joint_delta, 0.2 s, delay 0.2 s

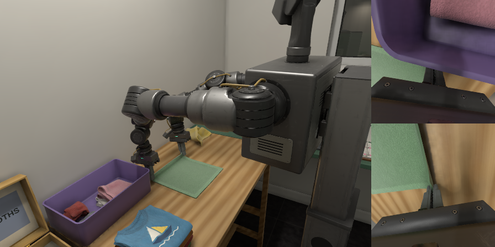R joints 84 -8 -133 40 -63 35 -130, 597 -92 28, -18 -1 -98, 98 9 -18, 3. L joints 88 8 -127 62 -59 24 64, 574 164 28, -17 -2 -98, 98 9 -18, 3. Torso joints 759. Base. Camera -161 784 662, 59 -71 -37, -78 -63 -4

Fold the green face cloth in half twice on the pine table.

R497496495489508495501521 L500495498492503489501522
